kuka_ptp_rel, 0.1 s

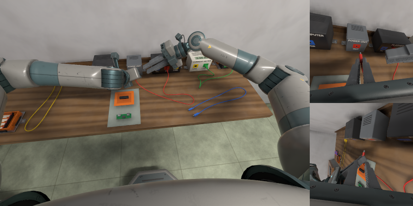R joints 67 39 -69 97 -72 51 44, 646 -19 131, 7 84 -54, 1 -55 -84, 23. L joints 82 32 -101 123 -153 72 114, 651 48 78, 71 -24 -66, 2 -94 35, 9. Torso joints 702. Base. Camera 129 -7 566, 57 -6 -82, -10 -100 0

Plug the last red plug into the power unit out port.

R: PTP_REL {A1 1.15, A2 3.21, A3 -0.72, A4 4.99, A5 -4.21, A6 -0.71, A7 5.32}
L: PTP_REL {A1 0.46, A2 -1.70, A3 -1.01, A4 -1.88, A5 0.90, A6 1.53, A7 -1.91}
L: GRIP(0.0)
